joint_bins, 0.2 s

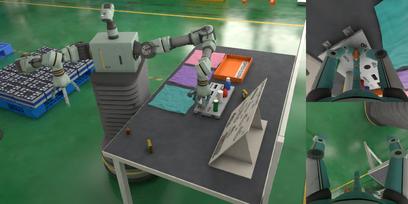R joints 98 44 -75 119 -124 133 119, 407 -196 166, 0 0 -100, 0 100 0, 142, tips 0 -82 147, 71 41 147, -71 41 147. L joints 29 107 -44 111 -106 86 -123, 286 557 43, -1 0 -100, -31 -95 0, 16, tips 0 13 146, 14 -9 146, -15 -10 147. Torso joints 252. Base. Camera 1561 570 990, -79 -19 -58, -17 98 -9

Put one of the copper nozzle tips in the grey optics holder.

128 128 128 128 128 128 128 255 128 128 128 128 128 128 128 128 128 128 128 127 127 128 127 128 2 127 134 131 135 125 132 119 122 134 128 128 128 128
